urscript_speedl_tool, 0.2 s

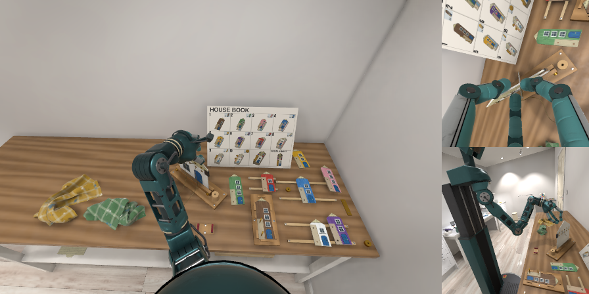R -87 495 441, 25 82 51, -26 57 -78, 17, tips 0 -17 153, 15 9 152, -14 8 153. Base. Camera 755, 0 72 69, 100 0 0

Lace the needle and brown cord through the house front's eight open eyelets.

speedl(in_tool([-0.063, 0.085, -0.005, 0.78, 0.63, -0.27]), a=5)
rq_move(226)
set_thumb([0.000, 0.000, 0.000])
set_index([0.000, 0.000, 0.000])
set_middle([0.000, 0.000, 0.000])
set_base([0.000, 0.000, 0.00])
